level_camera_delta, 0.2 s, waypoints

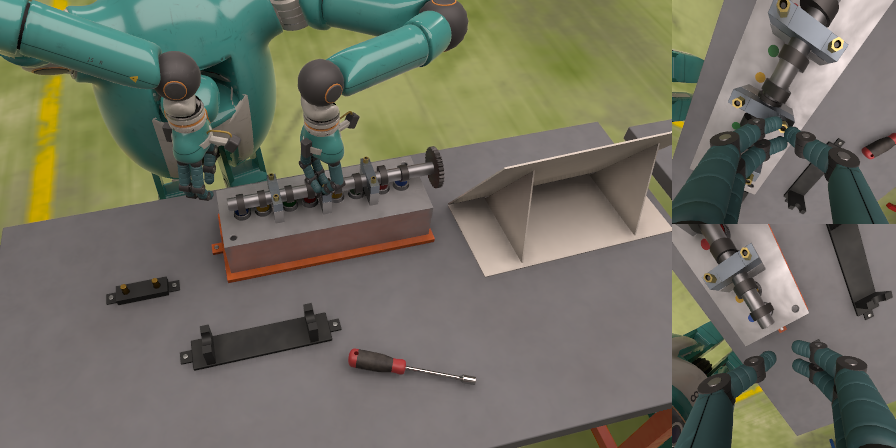R -240 777 711, 0 100 0, -21 0 -98, 16, tips 0 -17 145, 12 17 147, -12 17 147. L -32 818 743, -1 100 -1, 65 0 -76, 0, tips 0 9 145, 12 -10 147, -12 -3 144. Base. Camera 991, -1 78 62, 100 1 0

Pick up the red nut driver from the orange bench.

R500500500500500500501t500500500i500500500m500499500 L498500503500557500500t500492497i500510496m500502500 B500500500
